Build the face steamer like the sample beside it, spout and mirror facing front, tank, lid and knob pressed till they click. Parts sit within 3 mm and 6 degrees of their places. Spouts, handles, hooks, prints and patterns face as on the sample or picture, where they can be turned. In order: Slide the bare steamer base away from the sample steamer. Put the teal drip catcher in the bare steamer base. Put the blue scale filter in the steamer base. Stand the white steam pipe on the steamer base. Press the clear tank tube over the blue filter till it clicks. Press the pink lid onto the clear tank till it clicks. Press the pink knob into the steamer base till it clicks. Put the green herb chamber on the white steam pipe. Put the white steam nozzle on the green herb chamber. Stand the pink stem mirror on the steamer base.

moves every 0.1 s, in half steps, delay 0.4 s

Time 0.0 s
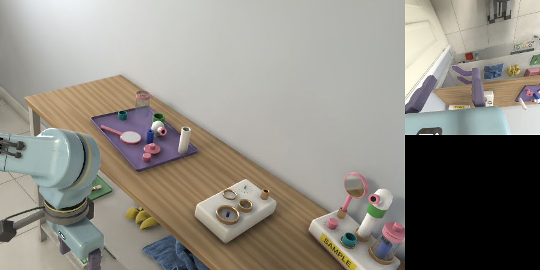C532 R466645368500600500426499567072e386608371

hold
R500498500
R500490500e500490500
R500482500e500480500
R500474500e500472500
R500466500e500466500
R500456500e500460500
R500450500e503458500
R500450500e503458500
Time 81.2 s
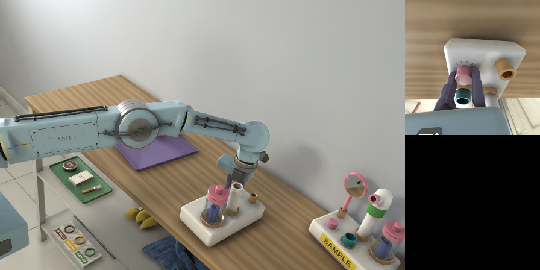C532 R557690477499600501584501446029e481626451

R504498499
R503488497
R501476499
R500472500
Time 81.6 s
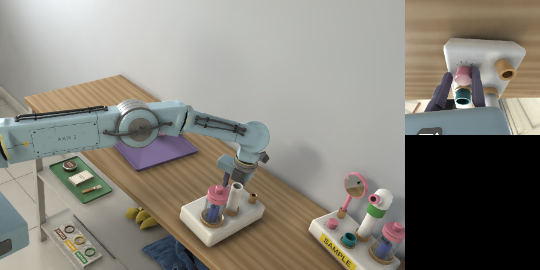C532 R557691477499600501584501446038e481626451

R500476500
R500486500
R500496500
R494500503
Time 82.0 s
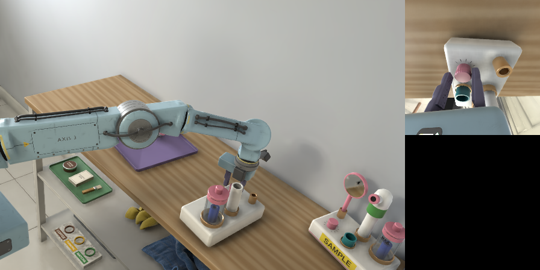C532 R558687477499600501584501446038e481626450

R486500508500502500462
R483500511
R486502508500500500500
R493502504
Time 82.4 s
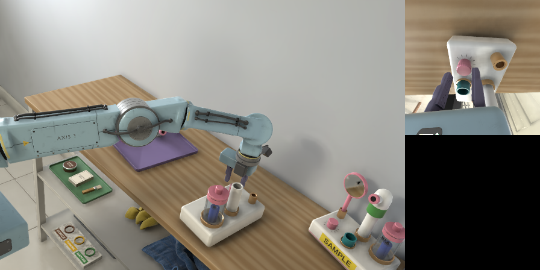C532 R558685477499600501584501446038e481624450

hold
hold
hold
R500504500
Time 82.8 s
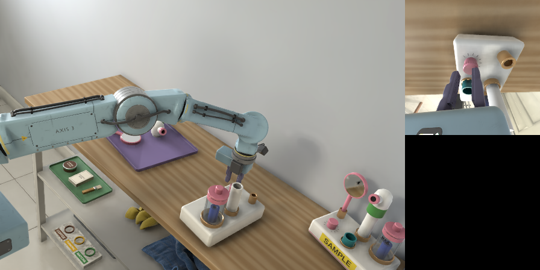C532 R555685479499600501584501445017e479618452

R500510500
R500512500
R500512500
R500516500
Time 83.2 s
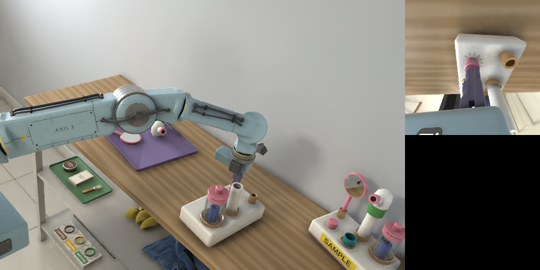C532 R554685479499600501584501445000e479618453

R500522500
R500526500
R500530500
R500536500
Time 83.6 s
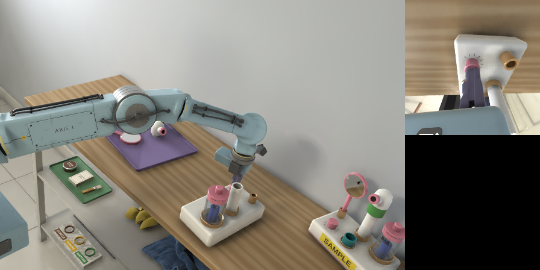C532 R554686479500600501584501445000e479619453

R500540500
R500546500
R500550500
R500554500
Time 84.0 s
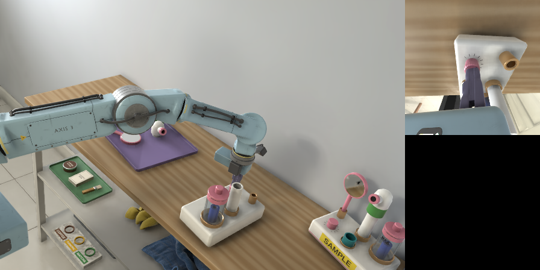C532 R554686479500600502584501445000e479619453

R500556500
R500558500
hold
hold
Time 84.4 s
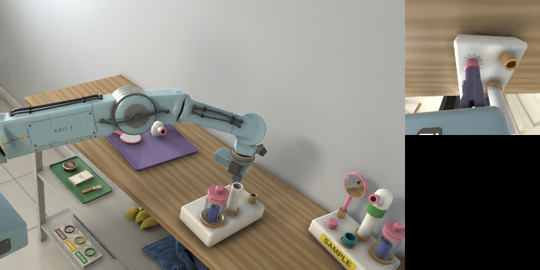C532 R554686479500600502584501445000e479619453

R499528501
R497500503
R491476511
R484458526
R468460550501498499500
R453476572504496499540
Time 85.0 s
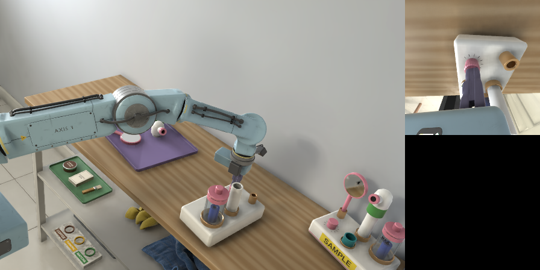C532 R554686479499600501584501445000e479618453

R443486588506496497540
R443496588504496496540e462464539
R446502588504494496540
R444504589506494497536
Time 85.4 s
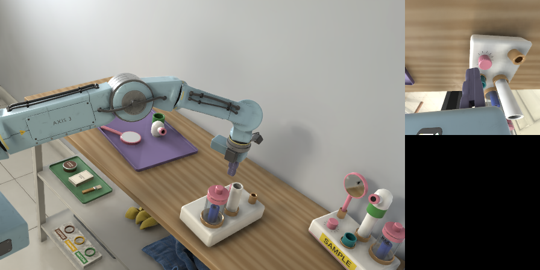C532 R547678490500600503585502447000e473610459

R441506589506494497500
R443506588506494497500
R444504589506494497500
R444506589506494497500
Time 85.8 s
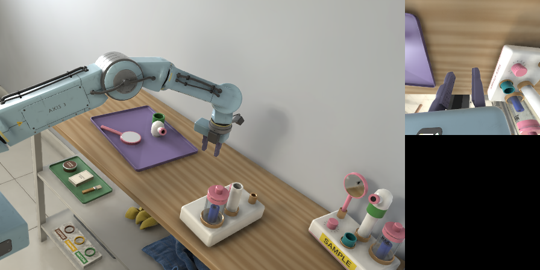C532 R536678507502600506586501450040e467605465

R443506588506496497500
R441506589506494497500
R441506589506494497500
R444508589506494497500
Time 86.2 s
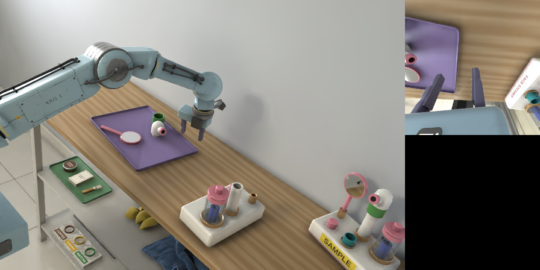C532 R523679527504599510589501454055e459603475

R446508588507494496500
R443512588507494499500
R441518586507494499500
R450524578
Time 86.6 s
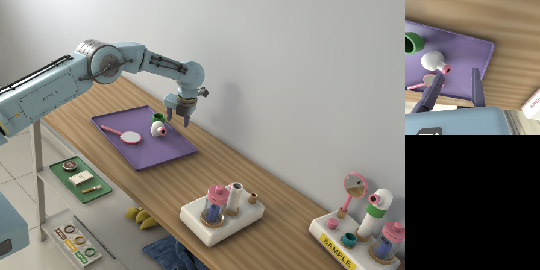C532 R511680546505599514590501457055e451606484

R465526556501498499500
R478528532
R493520513
R498514504
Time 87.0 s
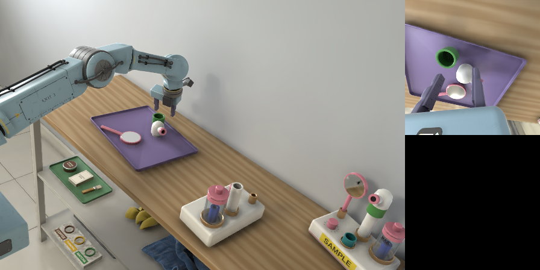C532 R497684567506598519592502461055e444619494

hold
R500502500
hold
hold
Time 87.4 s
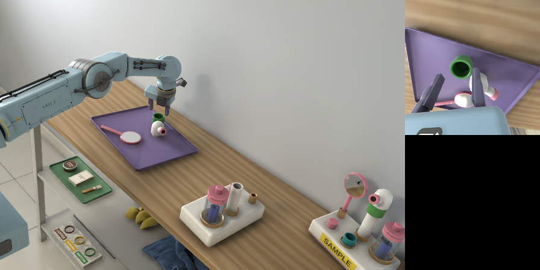C532 R494689571507598519592501461055e443626497

hold
R501518499
R501534499
R500540500
R499532501
R497524500
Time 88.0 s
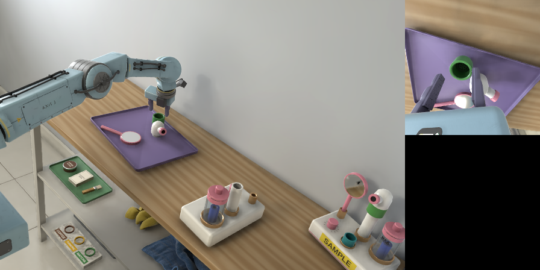C532 R494689571507598519592502461055e443626497

R496516501
hold
hold
R500498500500500500482
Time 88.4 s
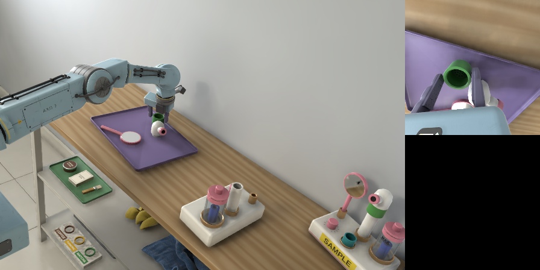C532 R494697571507598519592501461055e443630497

hold
R500500500
hold
hold
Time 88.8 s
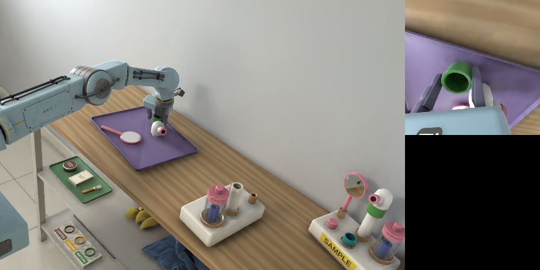C532 R494699571506598519592502461055e443631497

hold
R500496500500500500490
R503472497
R504444490
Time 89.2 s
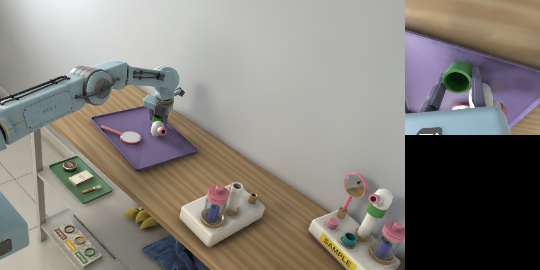C532 R494698571506598519592502461045e443631497

R515424469
R528418448
R540426429e518402455
R544444419
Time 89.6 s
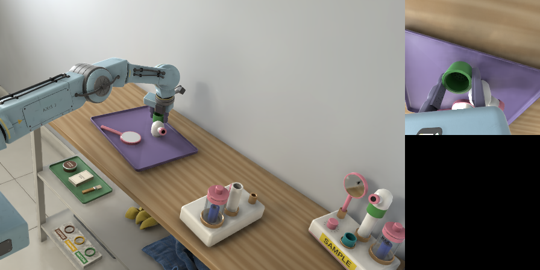C532 R494694571507598519592501461045e443629497

R550458411
R552468406
R552474404
R550480405500502500500
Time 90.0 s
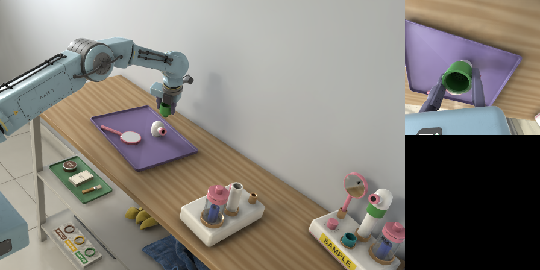C532 R501678559507598520592501462045e445609491

R552480404
R552480404
R552480406
R552480404
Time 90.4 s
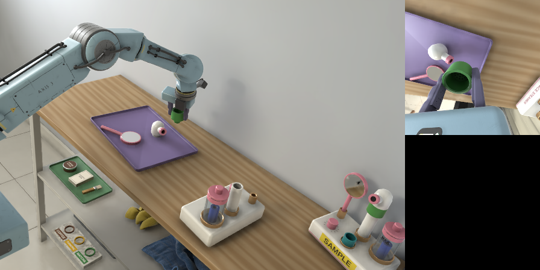C532 R512671538507598520592501462045e450595479

R553480402e530482438
R552480404
R552480406
R552480406
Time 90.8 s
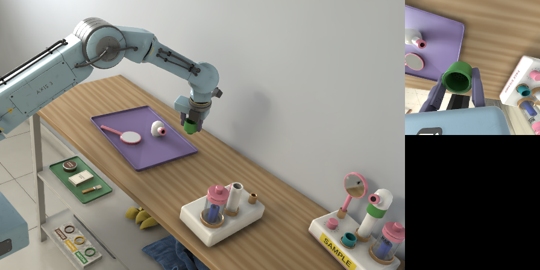C532 R525666515507598520592501461045e456586464

R553480405
R552480404
R550482405
R552484404
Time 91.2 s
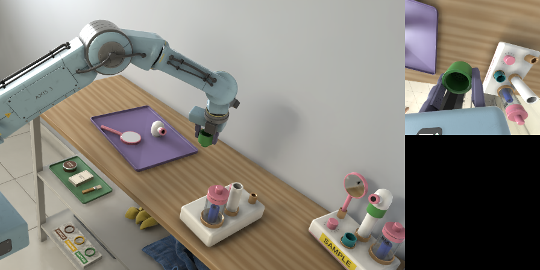C532 R535662496507598520592501461045e461584454

R552490406
R550498408
R538510430500498500500
R524518458
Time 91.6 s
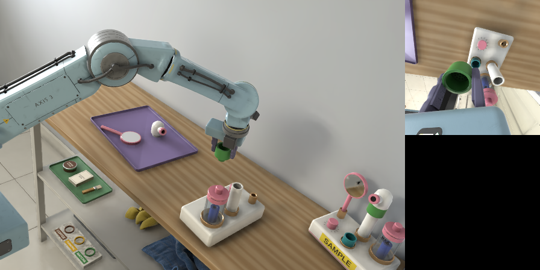C532 R548657472507598520592501461045e469585440

R510518482
R503514494
R500506500
hold
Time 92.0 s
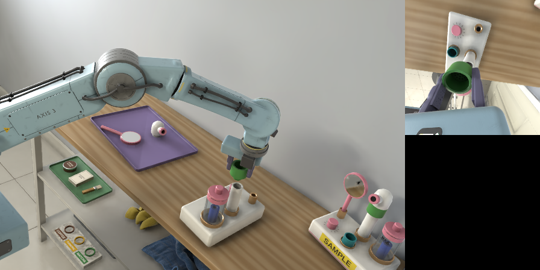C532 R556658457507598521593501462045e474590433

hold
hold
hold
R499502501
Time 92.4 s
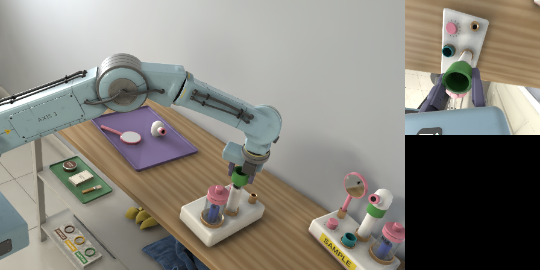C532 R557661456507598520593501462045e475592432

R500504503
R500506503
R499510501
R500512500
R500512500
R500510500
R500512500
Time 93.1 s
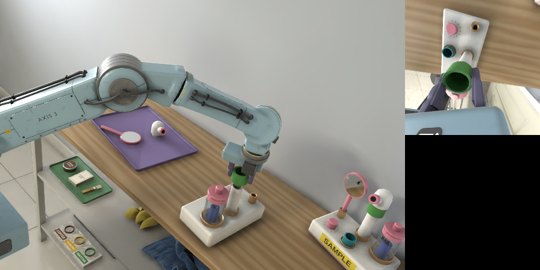C532 R557662456507598520593501462045e475592432

R501514501
R501514501
R500512500e503502494
R500512500e503502494
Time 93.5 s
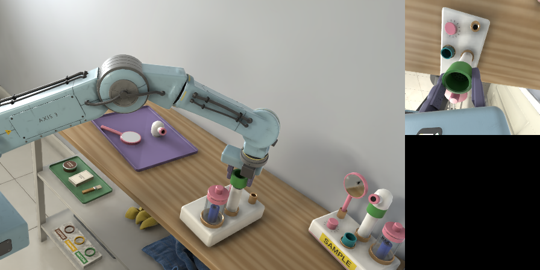C532 R557664456507598520593501462045e475593432

R500516500e503504497
R500520503
R500524503
R500530503
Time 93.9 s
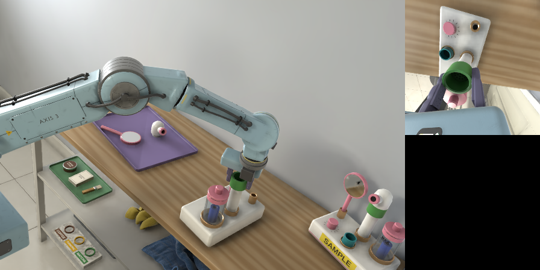C532 R557666456507598520593501462045e476593432

R499532501
hold
hold
R500518503
R500504503499500501511
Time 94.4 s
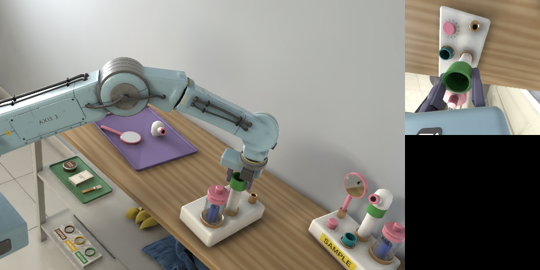C532 R557666456507598521593501462045e476594432

R500502503
hold
R500496500
hold
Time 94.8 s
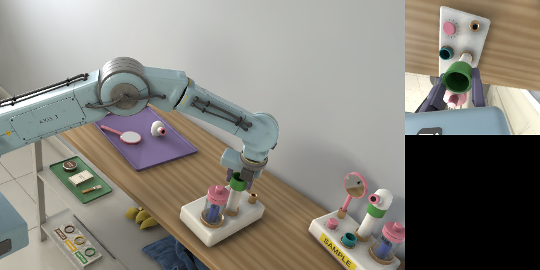C532 R557666456507598521592501462045e476594432

R503498500
R506496497
R504472499
R497448506
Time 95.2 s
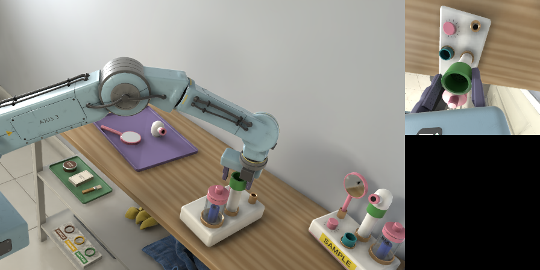C532 R557666457507598520593502462056e476594432

R478448538500498500500
R459468570499496501500
R448490588496492501500
R445508591496488501500
